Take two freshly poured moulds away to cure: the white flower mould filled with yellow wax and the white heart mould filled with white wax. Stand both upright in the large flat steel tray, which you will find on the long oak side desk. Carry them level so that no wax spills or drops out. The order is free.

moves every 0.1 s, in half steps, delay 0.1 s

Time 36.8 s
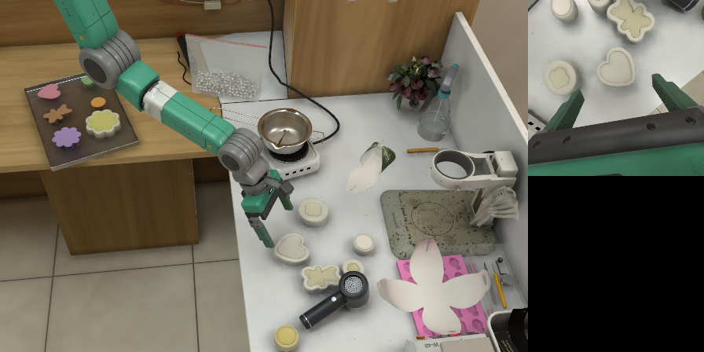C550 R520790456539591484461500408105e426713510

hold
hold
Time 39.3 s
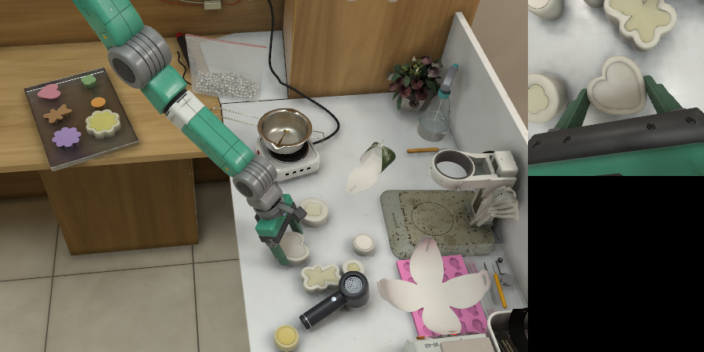C550 R528805453539591484462500408082e442706502

R491428509500502500500
R481428519500504500500
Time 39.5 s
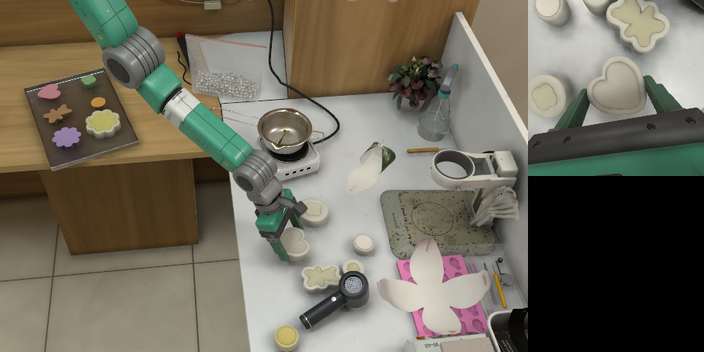C550 R527799453539591484462500408082e437709505

R462444535500506500500
R445466549500508500500
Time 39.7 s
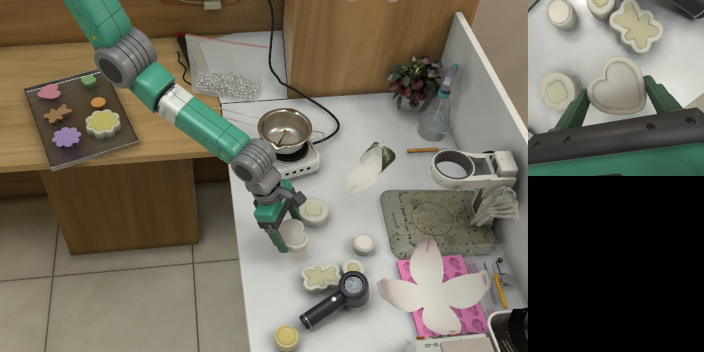C550 R525792455539591483460500408082e431712509

R424486564500512500500
R411494574500514500500
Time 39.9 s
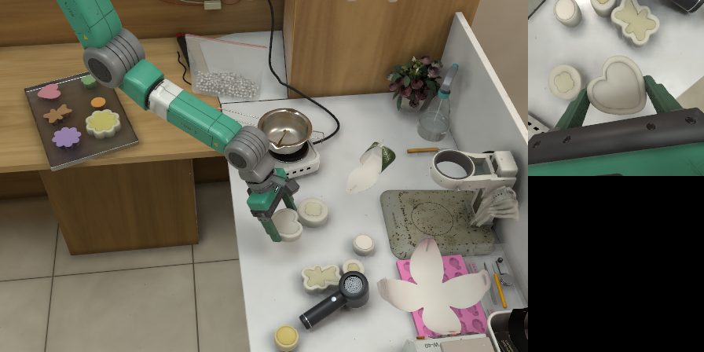C550 R521789459538591482458500409082e426713511

R404498581500516500500
R402498584500516500500
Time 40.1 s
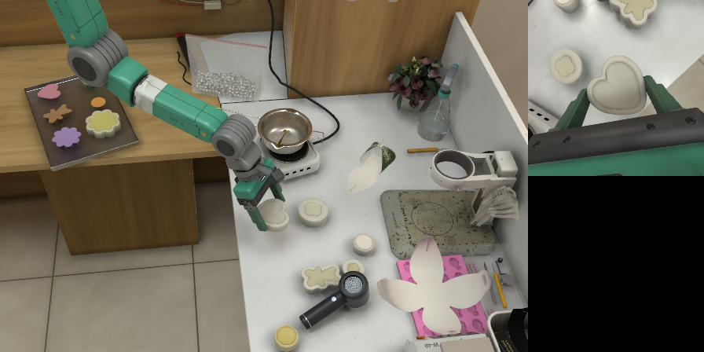C550 R511788467537591480453500412082e410717517

R403498583501514498500
R400498586500514500500
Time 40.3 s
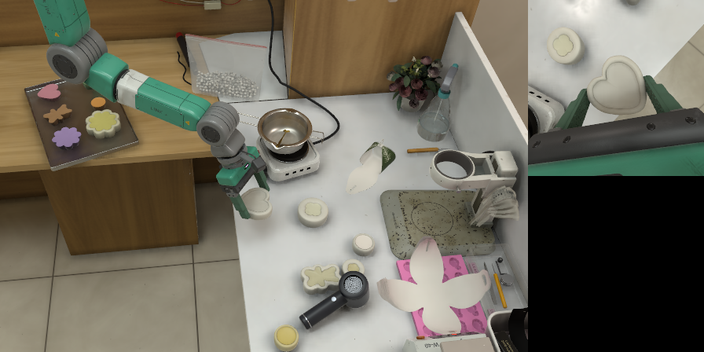C550 R504788473536591478450500414082e404717518

R402500584500514500500
R403500585500516500500e397480529
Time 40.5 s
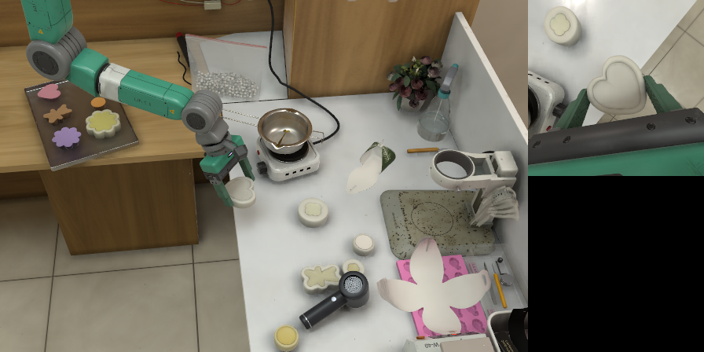C550 R492787483535591476445500417082e387716521

R402502584500516500500e402474533
R400502586500516500500
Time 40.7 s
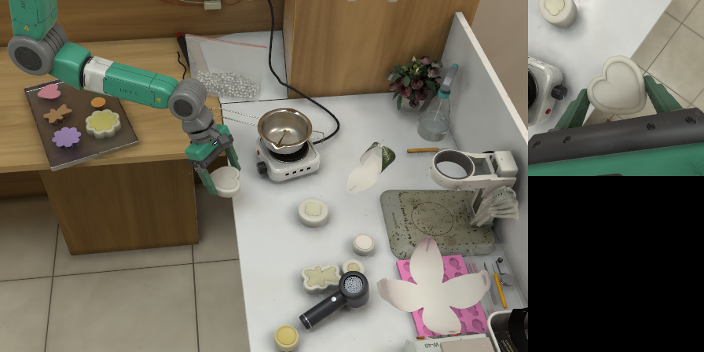C550 R485787489534591475442500419082e382715523

R402500584500514500500
R402500584500514500500
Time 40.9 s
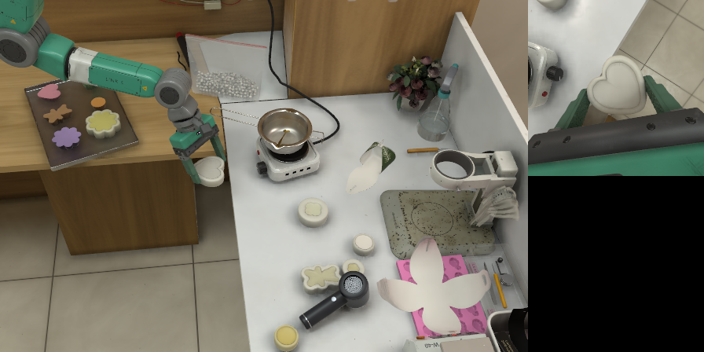C550 R473787499533591473436500423082e369710527

R402502584500516500500
R403504585500516500500
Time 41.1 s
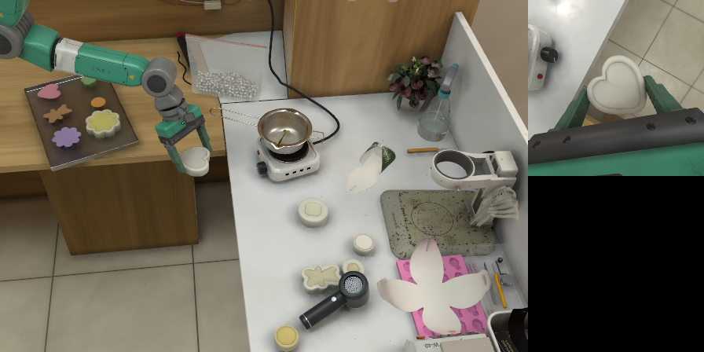C550 R466787505532591472434500425082e365708529

R402504584500516500500
R402504584500514500500
